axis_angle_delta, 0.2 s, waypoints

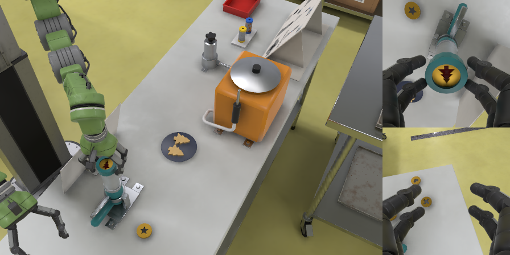R 668 -308 275, 79 -3 -61, -5 -100 0, 66, tips 18 -41 147, 18 41 147, -18 41 147, -18 -41 146. L 587 -49 230, 0 1 -100, -85 -52 -1, 55, tips 19 36 147, 18 -36 147, -18 -36 147, -18 35 147. Base. Camera 1144 -365 1187, -38 48 -80, 78 62 0

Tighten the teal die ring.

right position: 0.0 0.0 0.0; rotation: -1.00 -0.06 0.05 0.1; gripper: 6.6; thumb: 0.0 0.0 0.0; index: 0.0 0.0 0.0; middle: 0.0 0.0 0.0; ring: 0.0 0.0 0.0
left position: 0.0 0.0 0.0; rotation: 0.05 0.08 1.00 1.9; gripper: 5.4; thumb: -0.1 -0.1 0.0; index: 0.0 0.2 0.0; middle: 0.0 0.2 0.0; ring: 0.0 -0.1 0.0
base: 0.0 -0.1 0.0
